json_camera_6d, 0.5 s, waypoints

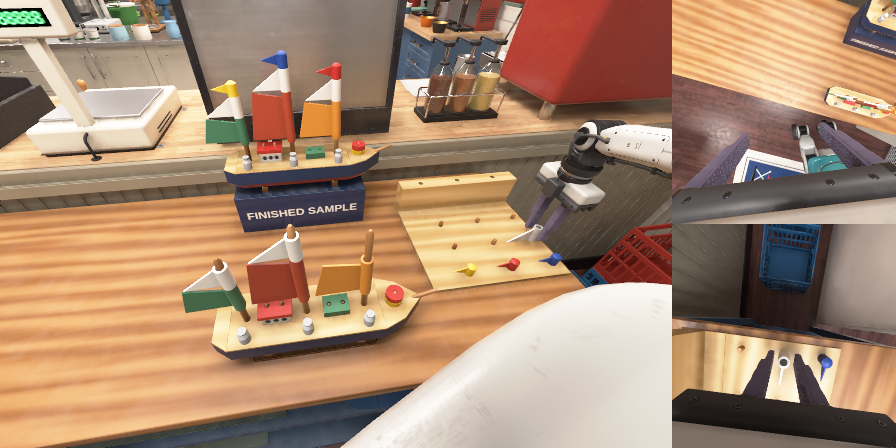R 524 15 718, 3 72 70, 14 69 -71, 36. L -422 -35 79, 0 72 70, 84 -37 38, 128. Base. Head -32 44. Camera 546, 0 -72 -69
{"right": {"position": [0.524, 0.015, 0.718], "rotation": [0.990, -0.117, 0.075, 0.135, 0.687, -0.714], "gripper": 0.036}, "left": {"position": [-0.422, -0.035, 0.079], "rotation": [-0.535, -0.587, 0.608, 0.845, -0.373, 0.384], "gripper": 0.128}, "base": [0.000, 0.000, 0.000], "head": [-0.563, 0.768]}

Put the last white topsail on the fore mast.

{"right": {"position": [0.524, 0.025, 0.729], "rotation": [0.990, -0.117, 0.075, 0.136, 0.689, -0.712], "gripper": 0.000}, "left": {"position": [-0.422, -0.035, 0.079], "rotation": [-0.535, -0.587, 0.608, 0.845, -0.373, 0.384], "gripper": 0.128}, "base": [0.000, 0.000, 0.000], "head": [-0.560, 0.766]}
